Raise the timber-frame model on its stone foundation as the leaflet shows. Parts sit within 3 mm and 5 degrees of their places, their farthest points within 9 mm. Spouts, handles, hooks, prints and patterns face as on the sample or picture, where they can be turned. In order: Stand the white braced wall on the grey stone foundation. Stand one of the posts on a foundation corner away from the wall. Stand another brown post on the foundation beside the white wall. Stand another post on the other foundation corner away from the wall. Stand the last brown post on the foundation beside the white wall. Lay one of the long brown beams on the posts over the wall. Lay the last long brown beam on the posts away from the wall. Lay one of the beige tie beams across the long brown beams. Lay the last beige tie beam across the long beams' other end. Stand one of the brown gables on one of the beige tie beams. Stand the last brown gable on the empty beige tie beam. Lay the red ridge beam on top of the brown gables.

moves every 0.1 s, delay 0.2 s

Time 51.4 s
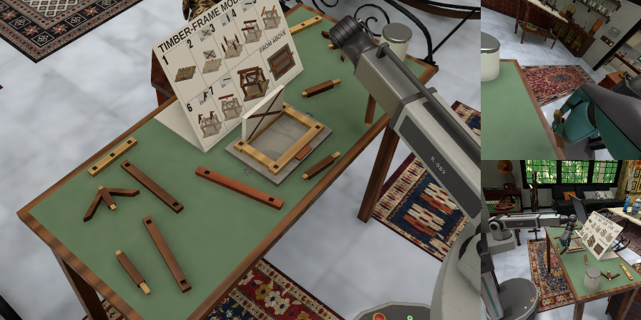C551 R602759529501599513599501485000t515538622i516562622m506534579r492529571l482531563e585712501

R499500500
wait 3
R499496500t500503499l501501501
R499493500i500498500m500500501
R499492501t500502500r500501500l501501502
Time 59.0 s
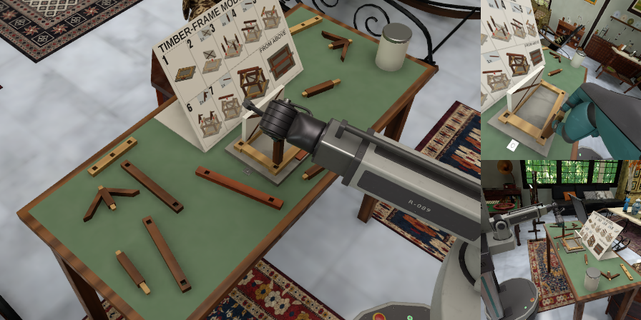C551 R531755476479596515566503575000t515539622i516562622m507533576r492530569l483531561e548711434

hold
hold
R499500501
hold
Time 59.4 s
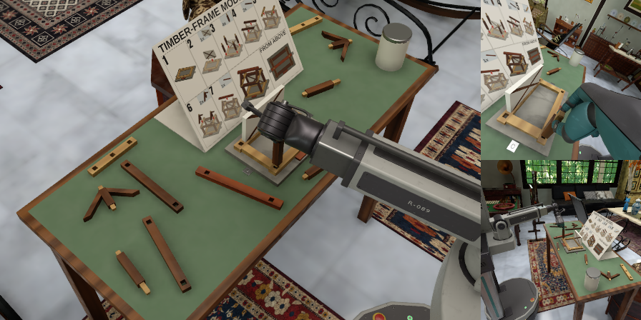C551 R532756476479596516567502574000t515539622i516562622m507533576r492530569l483531561e548712434

hold
R500500501500500501500
R500501501
R500501501499499501500
hold
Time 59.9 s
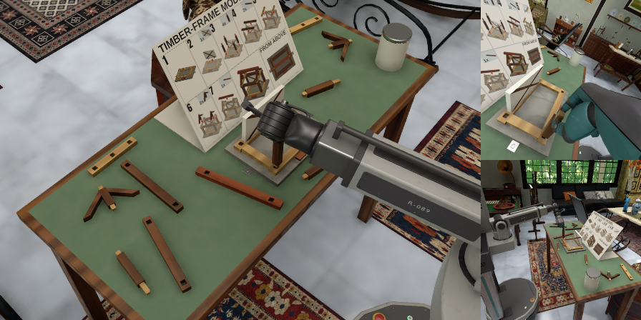C551 R531756476478596516567503574000t515539622i516562622m507533576r492530569l483531561e549712434

R500502501
R499503501
R499504501
R500504501
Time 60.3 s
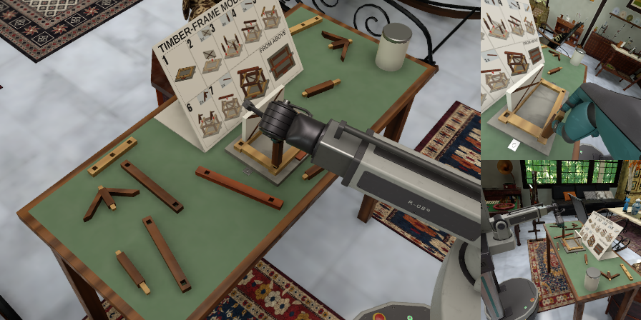C551 R531757476477596515566504575000t515539622i516562622m507533576r492530569l483531561e549712435

R500503501
hold
Rt500506498i501494499l501500501
Rt500507497i501493499m500500499r500500497l501500500
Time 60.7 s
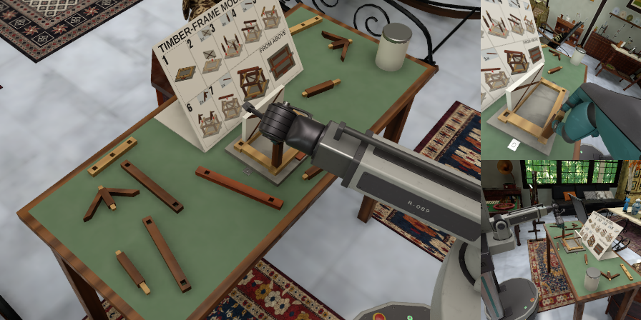C551 R531758476478596515566504575000t516539622i516562622m507533576r492530569l483531561e549713435

Rt500509496i501491498m500500497r500500496l501500498
Rt501510496m500500496
R500502501t501513495i502487497r500500496l501500498
R500504501500499500500t502518492i503482494m500500497
R499507501500498500500r500499497l501500499
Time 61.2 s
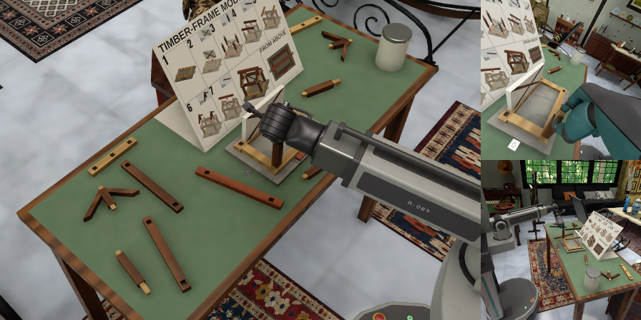C551 R532758476478596515567504575000t516539622i516561622m507533573r492530566l483531559e549713435

R499509501500497500500t502520492i503481494m500500498
R499511501500496501500
R500512501499496501500
R500512501499496500500
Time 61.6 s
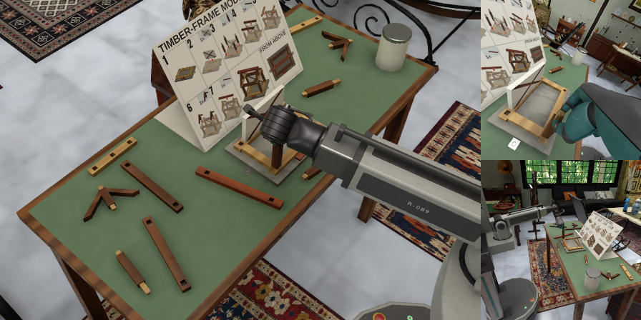C551 R532760476477596515564504577000t516540622i516561622m507533571r492529564l483531557e550715434

R499513502
hold
R499510502
R499508502
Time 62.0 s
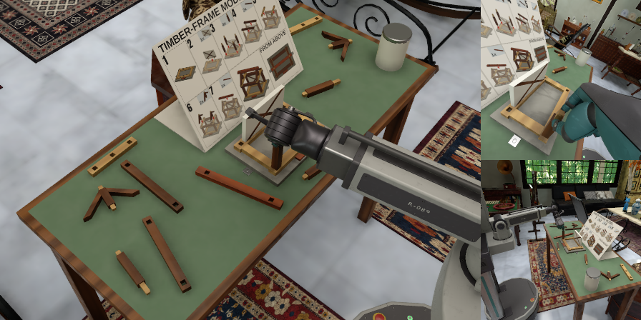C551 R532761476475596514561504579000t517540622i516561622m507533570r492529564l483531557e552716434

hold
R499508502500499500500
hold
hold
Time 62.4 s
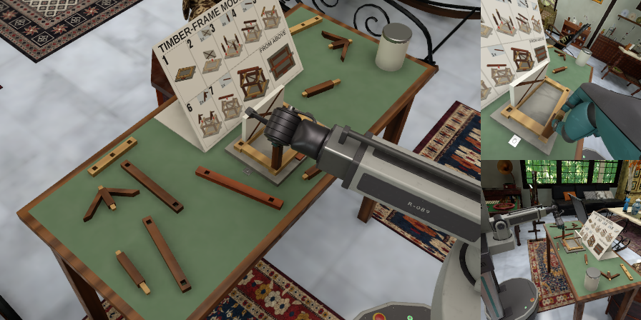C551 R532761476475596513561504579000t517540622i516561622m507533570r492529564l483531557e552716434

R499506502t500515494i502485496
R499503501t500505498i501495499r500500499l501500500
R499501501t500499500i500501500r500501500l500500501
R499498501r499500500l500500501
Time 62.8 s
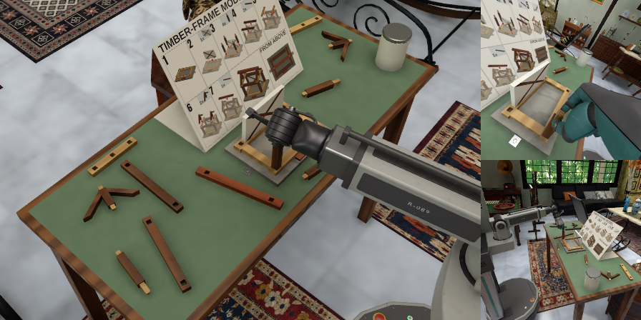C551 R532761476475596514560504580000t517540622i516561622m507533570r492529564l483531557e552715434

R499494501r499500500l500500501
R500489501t501500500i500501500r500499500l501500500
R499484501499497499500t500497499i499503500l501500500
R498481500498494499500t500490500i499507501m500500504r500500503l501500503
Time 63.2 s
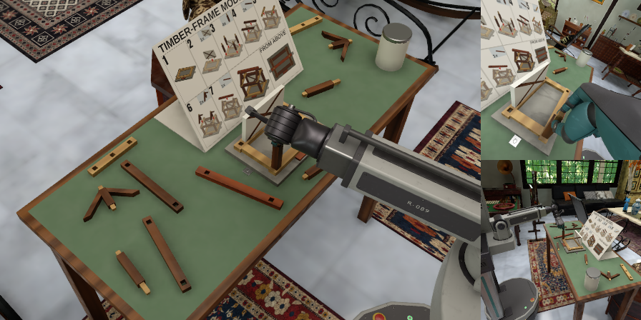C551 R531758476475596513560504580000t517538622i516563622m507533570r492529565l482531557e552713434

R496480499498490499500t499487500i499510501m500501506r499501507l501499505
R495481498497486500500t499486500i500510500m500502511r499501506l500501507
R492483496497483499500t499489500i500508500m500501505l500501505
R489486493498481499500i500504500m499500507r500501503l500501504
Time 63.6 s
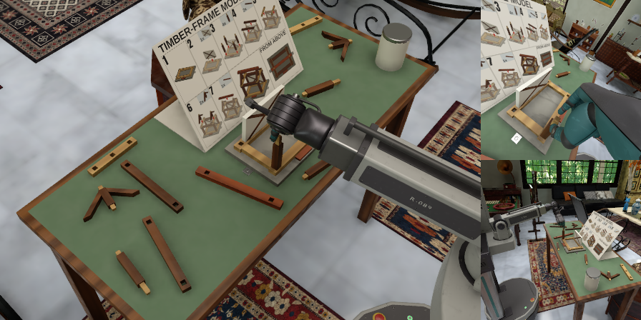C551 R530750475475597507549506587012t516526622i515572623m507534576r492529570l483530562e554706434

R486488490498481499500i500501499m499501506r500501503l500502507
R485490489498480499500i500499500r500501503
R483491487499480498500r500501503
R482492486500480498500m500501502r500501503
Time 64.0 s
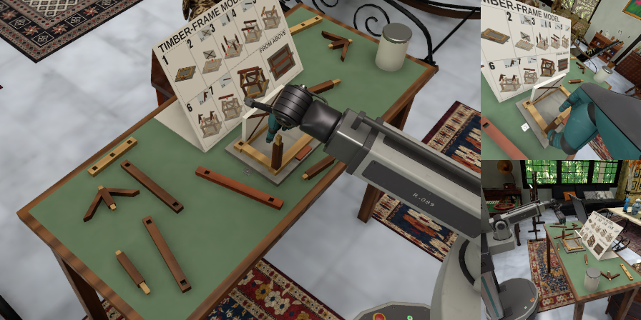C551 R524744470477597497520508598021t515520622i515576623m506535585r492531576l482532569e555701433

R482494484500481498500m500501502
R480494483500480499500
R479495482500480499500
R479495481501480498500l500500501
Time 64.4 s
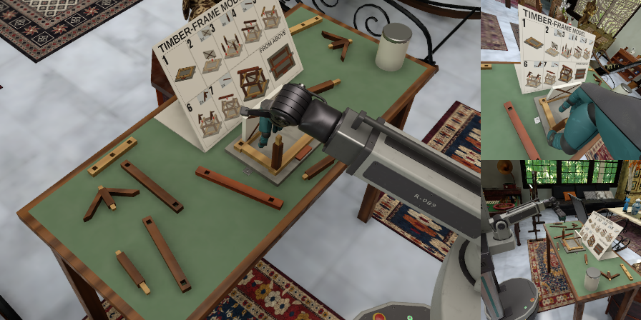C551 R517741463482598491492507599021t515519622i515575623m506536587r492532578l482532570e554698430

R478496480501481498500
R477497479501480499500
R478498479501480499500
R477499478502480498500
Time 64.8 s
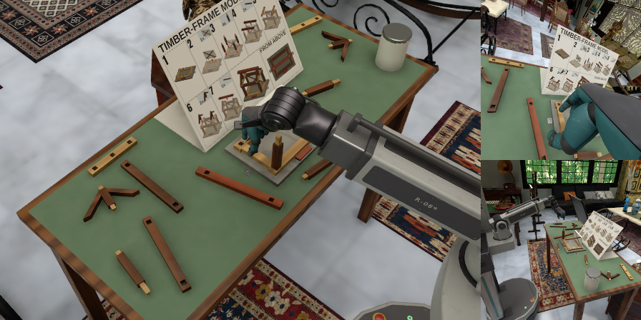C551 R509740455487599489468506595021t515519622i515575623m506536587r492532578l482532571e550696426

R476499477502481498500
R476500476502481499500
R476501476503481499500
R476502476503480499500
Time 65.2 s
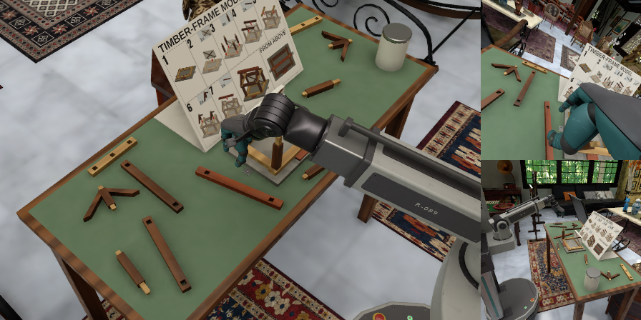C551 R498739444493599490440504580021t515519622i515575623m506536587r492532578l482532571e545696422

R476502475503480499500
R476502475503481499500
R475503474503481499500
R475505475503480499500
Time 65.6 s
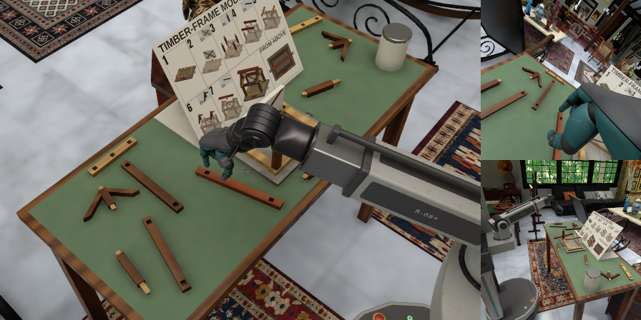C551 R490740435497600494423502563021t515519622i515575623m506536587r492532578l482532571e538696417

R476506475503481500500
R476507474504481500500
R476507474504481500500
R476508475504481500500
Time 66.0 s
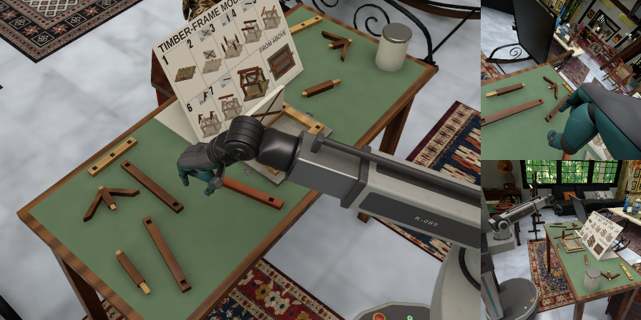C551 R479742424500600499408500539021t515519622i515575623m506536587r492532578l482532571e530698411

R477510475504481500500
R477512475504481500500
R477513475504481501500
R477514475505481501500
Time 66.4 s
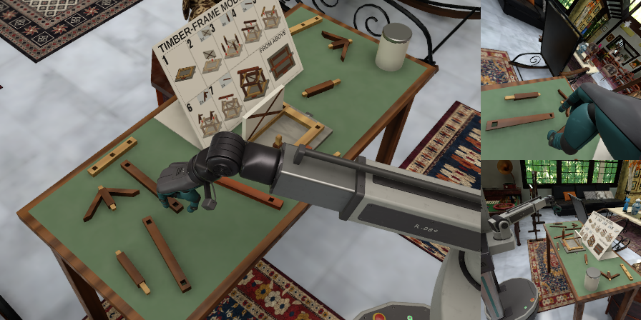C551 R468747411499600507400499509021t515519622i515575623m506536587r492532578l482532571e522702406

R479516476505481502500
R480517477505481502500
R481521478505481502500
R482522479506481502500
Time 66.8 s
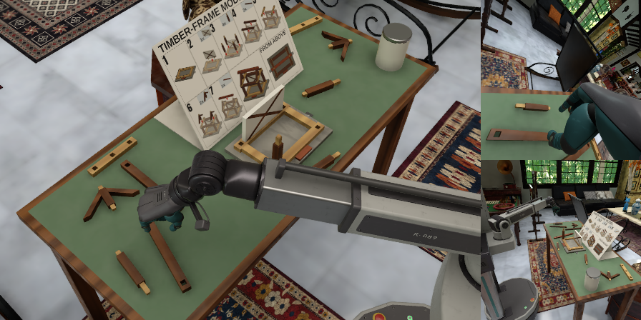C551 R460753402495599514401497485021t515519622i515575623m506536587r492532578l482532571e514707401

R484526482506482502500
R486528484506482502500
R488532485506482503500
R491533488506483503500
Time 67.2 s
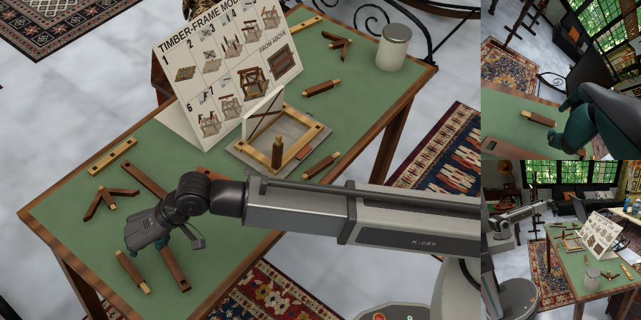C551 R453764394488597521409498459021t515519622i515575623m506536587r492532578l482532571e508717397

R494532492506485503500
R496527496505488502500
R498519498503492501500
R499511499501496501500
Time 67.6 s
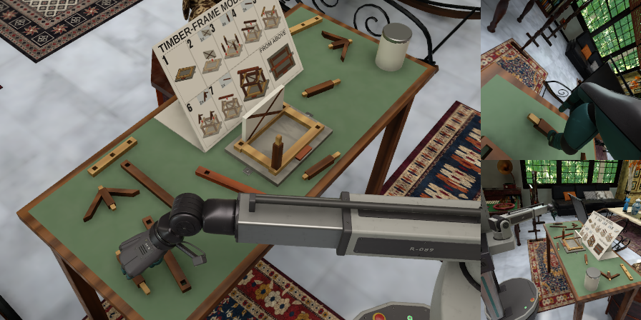C551 R449776390480594526420499440021t515519622i515575623m506536587r492532578l482532571e505728395

R500504500500498501500
R500501501
hold
hold
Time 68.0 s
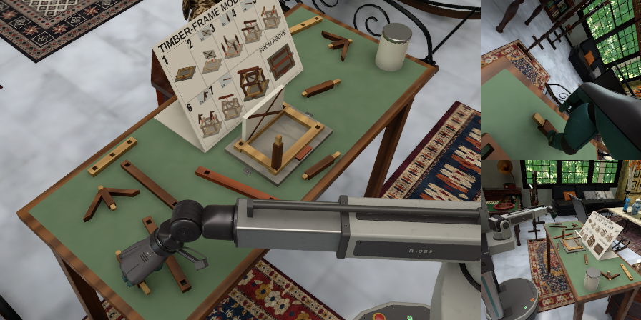C551 R449779390477594526422499437021t515519622i515575623m506536587r492532578l482532571e505731395

hold
hold
hold
hold
R501500502
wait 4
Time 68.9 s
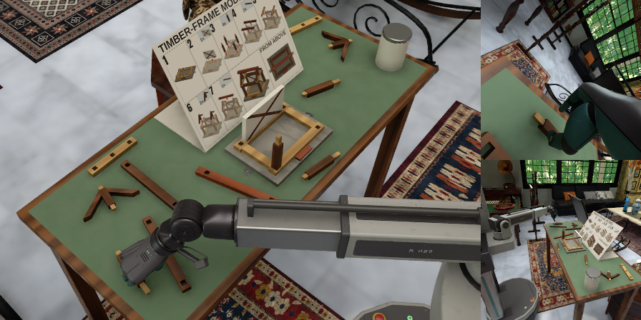C551 R449779390478594526422499437021t515519622i515575623m506536587r492532578l482532571e505731396

R500505501t500502500i500492499
R500512500t500505500i501489499
R500519500i500491499
R501521500t500504500i500497500
R501520501t500504500
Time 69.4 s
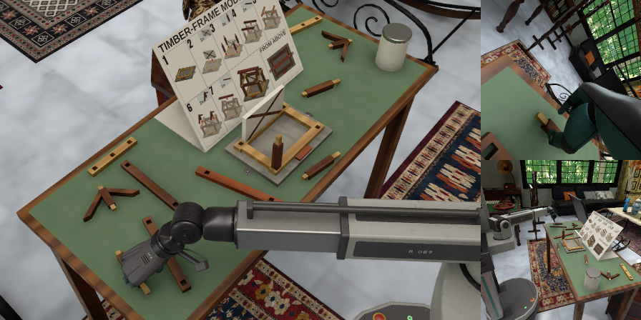C551 R449784390478594526422499437013t515523622i516566622m506536587r492532578l482532571e505735395

R500516501t499504500i500499500
R500511501t499504500i500497500
R500507501t500505500i501496499
R500503501t500505500
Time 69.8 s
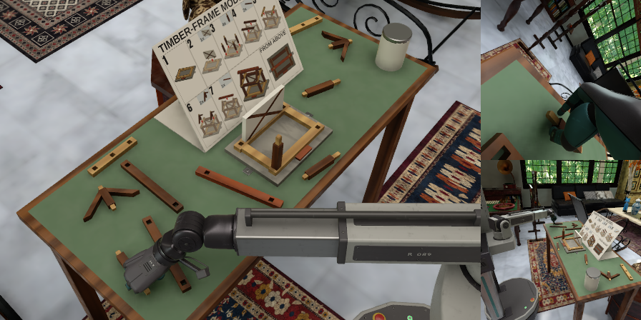C551 R449791390478594526422499437008t515527622i515565623m506536587r492532578l482532571e505741395

Rt500505500
Rt500504500i499503501
Rt500504500i499504501
Rt500504500
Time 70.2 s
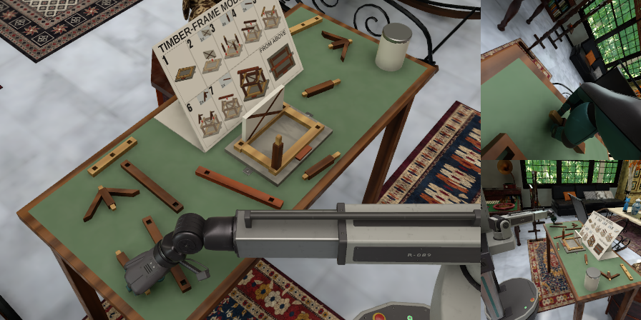C551 R449792390478594526422499437001t515533622i516562622m506536587r492532578l482532571e505741395

Rt500504500i500498500
Rt500504500i501496499
Rt500504500i501495499
Rt500504500i501498500
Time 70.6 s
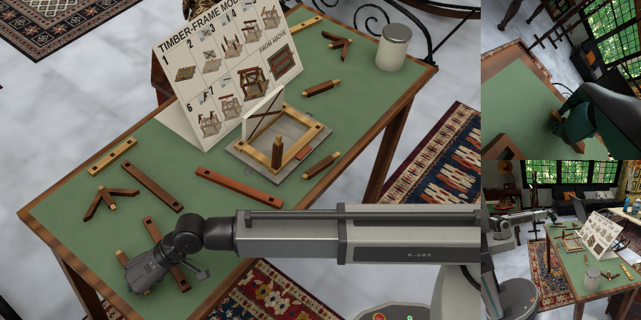C551 R449792390478594526422499437000t515537622i516563622m506536587r492532578l482532571e505741395

Rt500502499i499502501m500500499
R500499501500500499500t500506497i500497500m500499497r500499497l501500498
R499494502t500507497i500495499m500498496r500499496l502499496
R499488503499500499500t500506498i501494499m500498496
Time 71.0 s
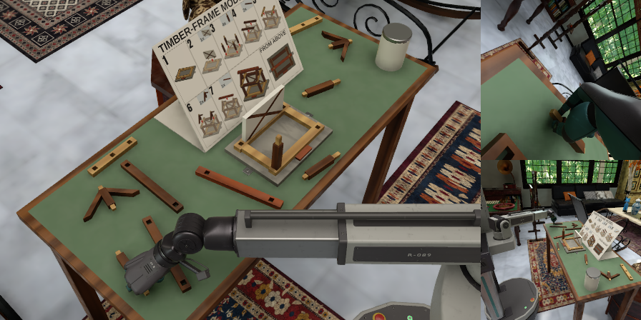C551 R449792390478594526422499437000t515539622i516564622m506536586r492532578l482532570e505741395

R498480504498500498500t500504499i500496499m500498496r500499496l501499496
R496474506497500497500t500503499i500497499m501498496r500499496l501499497
R493471509496500497500i500498500m501498496r500499496l501500498
R491471511496500497500t500503500i500499500m500499497
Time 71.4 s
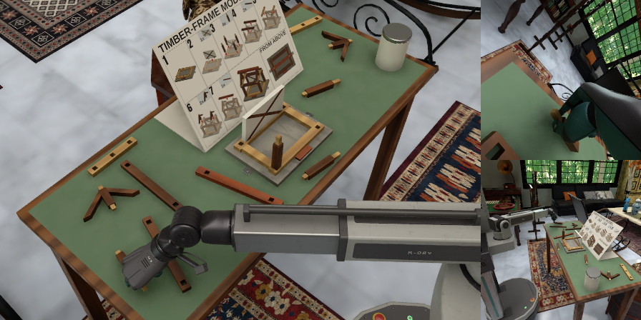C551 R449784391480595524422500437000t515539622i516563622m506534583r492530573l483531565e503734397

R489471514496500497500m500500498l500501501
R488473517497500497500t500502500m500500499r499500500
R486476519497500497500t500503499l500501502
R484478520497500498500m500500501r500500501l500500502
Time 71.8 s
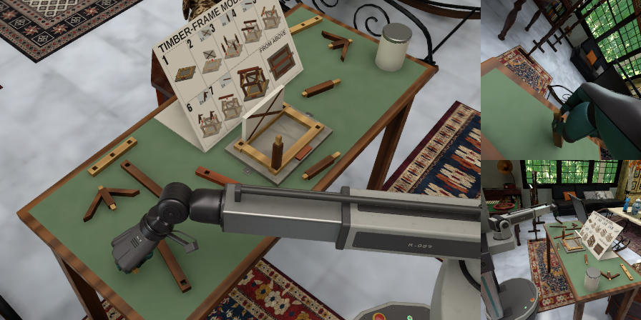C551 R444771397485597519422500437000t515539622i516563622m506534581r492530572l482531564e497724404

R484479520496500498500
R486480518497500498500l501500502
R489480514498500498500
R493482510m500500501
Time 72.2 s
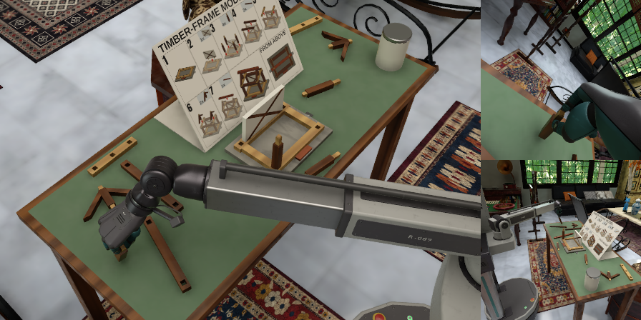C551 R438764403488598515422500437000t515539622i516563622m506534582r492530574l482531566e489716412

R497486505r500501500
R499491502
hold
hold
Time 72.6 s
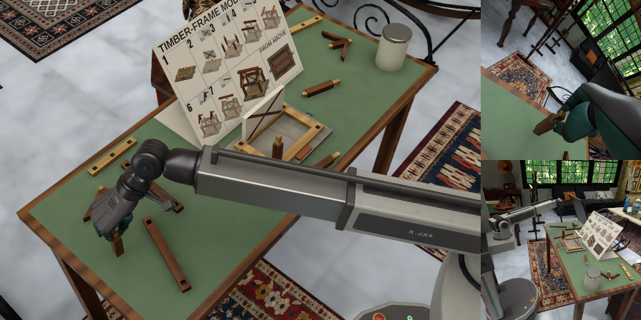C551 R436758405489598514422500437000t515539622i516563622m506535582r492531574l483531566e486711415

hold
hold
hold
R506499509499503500500t500506498i501494499
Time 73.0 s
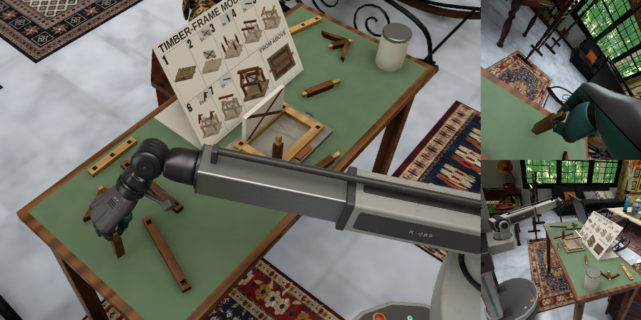C551 R436758405489598514422500437000t515539622i516563622m506535582r492531575l483531566e486711415

R512498517499506499500t500511496i501489498m500499497r500499496l501500498
R520497527499510498500t501513495i502488497m500499496l501499496
R524496534499513498500t501514495i502488497m500499496r500499496
R529496540498516498500m500499496r500499496l501500496
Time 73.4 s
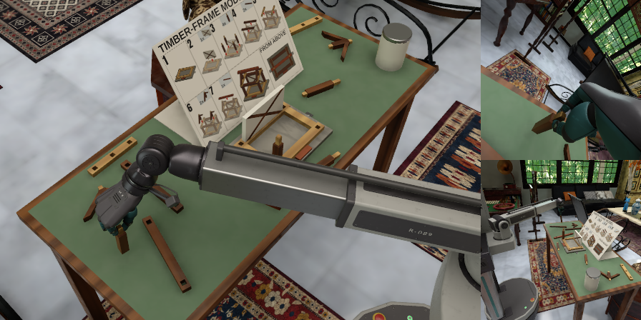C551 R441758411491599513418500443000t515539622i516561622m506534581r492530572l483531564e491710418

R531496542498517498500m500499496r500499496l501500497
R532496543498518498500m501499496r500499496l501500497
R532495544498518498500m501499496r500499496l501500497
R532495544498519499500m500499496r500499496
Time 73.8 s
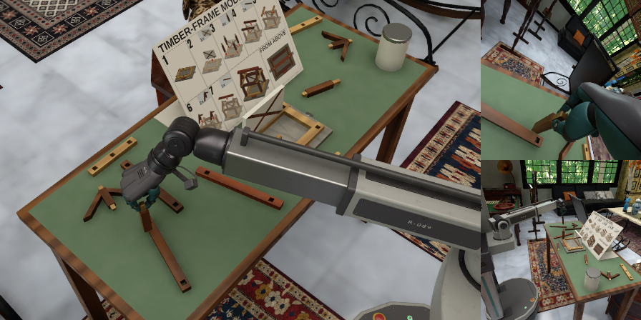C551 R454756428496599512407501464000t515540622i516562622m506534577r492529568l483530560e504709428

R532496544498519499500
R532497544498519499500m500499496r499500497l500501499
R531497543499518499500m500499496
R532496543499518499500
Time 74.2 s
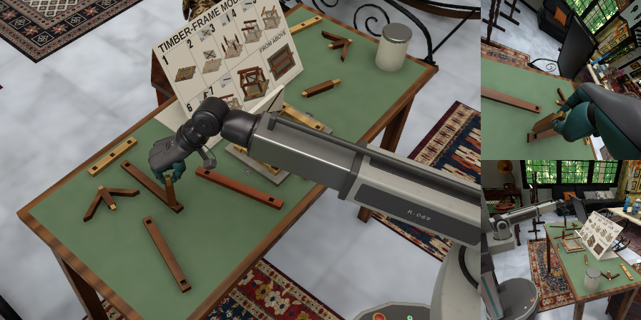C551 R467754446500600508400501491000t515540622i516562622m507533573r492528565l483530557e518707438

R531496543498518500500
R531496543498519500500
R531496542499519500500
R531496541499518500500
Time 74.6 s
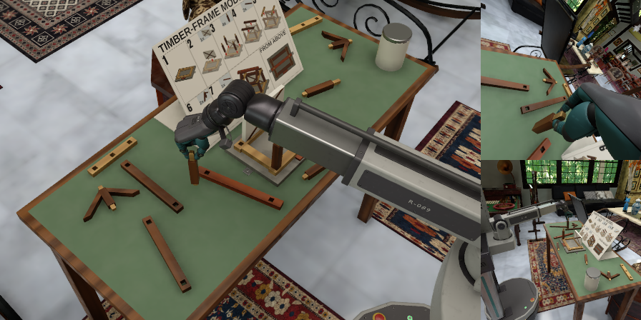C551 R482753465502600504402501521000t515540622i516562622m507532571r492529564l483531557e530706448

R531497542499518501500
R530497542499518501500
R530497541499518501500
R528498538499518501500
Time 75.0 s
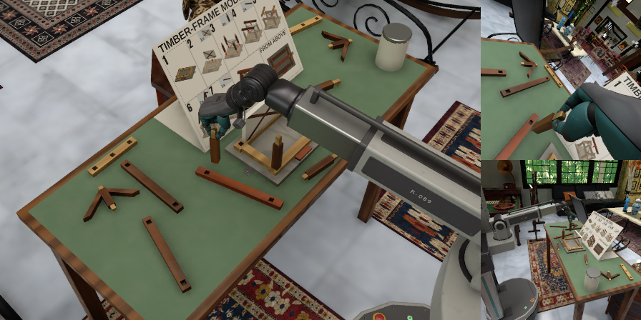C551 R494751480501600502409500542000t515540622i516562622m507532571r492529564l483531557e541705457

R525501535499516501500
R520504528500512501500
R514506519500508501500
R507506510500505500500
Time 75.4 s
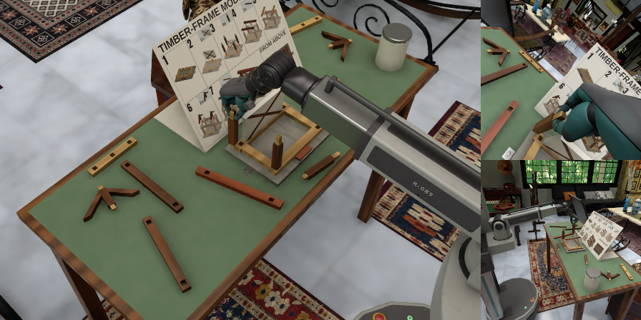C551 R505751494499600500421500561000t515540622i516562622m507532571r492529564l483531557e548706465

R502505505
R500503502
hold
hold
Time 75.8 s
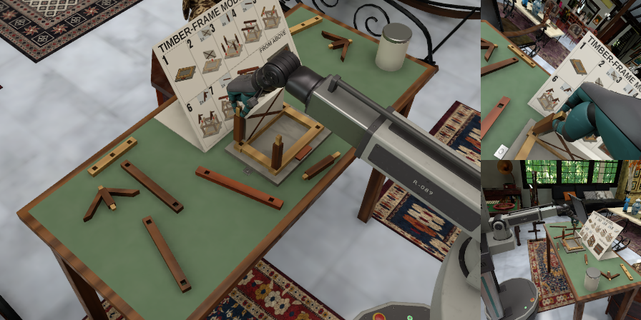C551 R507754497499600500424500565000t515540622i516562622m507532571r492529564l483531557e550708466

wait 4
R499501500
hold
hold
hold
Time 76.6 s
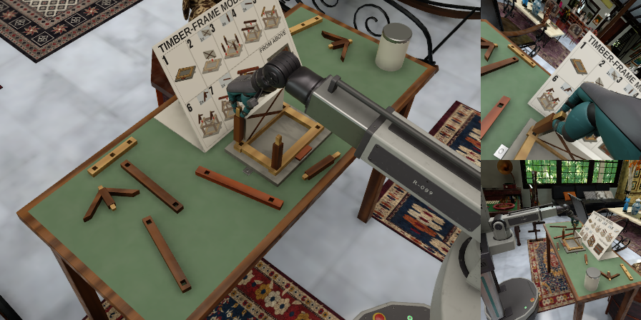C551 R507754497499600500424500565000t515540622i516562622m507532571r492529564l483531557e550708466

R501501501500501500500
R503503503500503500500
R503504503499503499500
R502504503499503499500
R501505502
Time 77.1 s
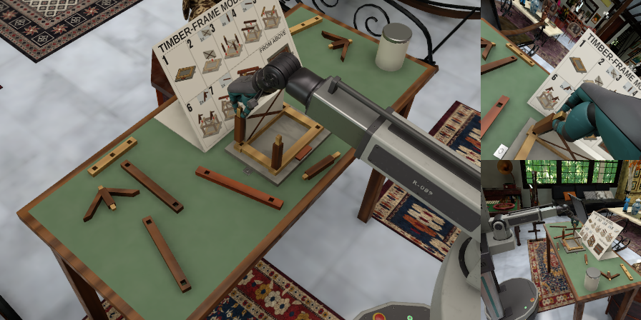C551 R508755497500600500426500567000t515540622i516562622m507532571r492529564l483531557e550708466

R500505501t502513495r500500498
R500505501
R500505501
hold
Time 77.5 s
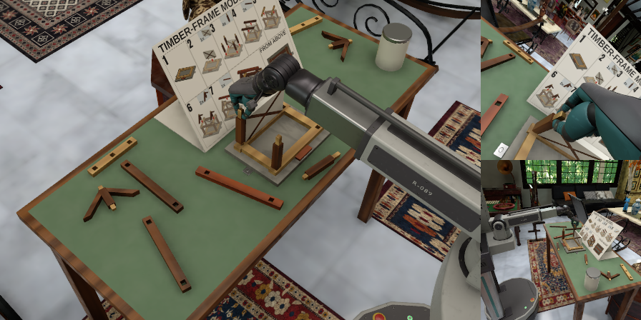C551 R508757498500600499427501568000t515540622i516562622m507532571r492529564l483531557e550710466

hold
hold
R499505500t503519492i502483495
R499508500t504520491i503481494
R500511500
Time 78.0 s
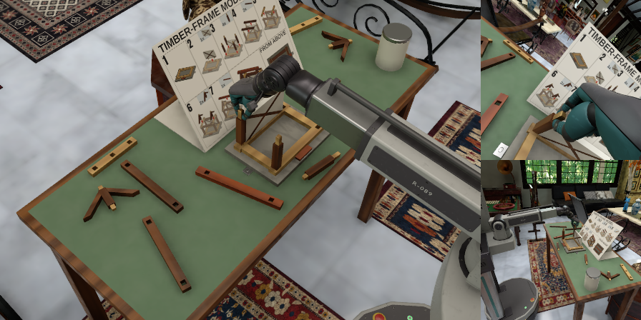C551 R508757498500600499427500568000t515540622i516562622m507532571r492529564l483531556e550711466

R500513501
R500514501t503520491
R499515501t503519491
R499513501
